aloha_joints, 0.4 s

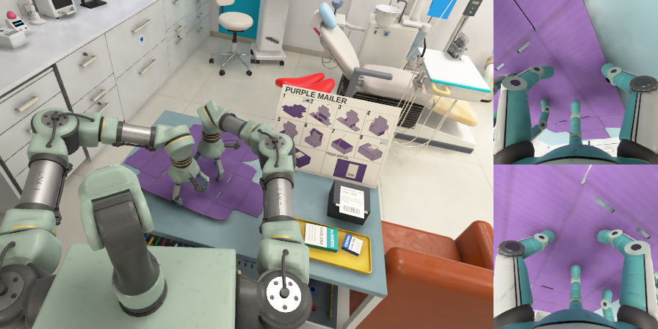R joints 95 8 -105 57 -108 97 42, 613 -57 17, 0 0 -100, -91 41 0, 75, tips 0 -45 147, 39 23 146, -39 23 146. L joints 102 15 -106 99 -112 84 -146, 498 9 34, 13 -6 -99, -90 41 -14, 80, tips 0 52 147, 39 -23 147, -39 -23 147. Torso joints 324. Base. Camera -175 -111 809, 72 -7 -69, -1 -100 9
[1.775, 0.266, -1.854, 1.726, -1.958, 1.470, -2.544, 0.56, 0.000, 0.052, 0.147, 0.039, -0.023, 0.147, -0.039, -0.023, 0.147, 1.655, 0.144, -1.826, 0.997, -1.880, 1.700, 0.734, 0.53, 0.000, -0.045, 0.147, 0.039, 0.023, 0.146, -0.039, 0.023, 0.146, 0.324, 0.000, 0.000, 0.000]

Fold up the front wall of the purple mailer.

[1.808, 0.256, -1.839, 1.681, -1.923, 1.490, -2.595, 0.45, 0.000, 0.033, 0.144, 0.040, -0.023, 0.147, -0.040, -0.023, 0.147, 1.625, 0.148, -1.827, 1.005, -1.892, 1.664, 0.757, 0.58, 0.000, -0.046, 0.147, 0.041, 0.027, 0.149, -0.045, 0.026, 0.147, 0.323, 0.000, 0.000, 0.000]
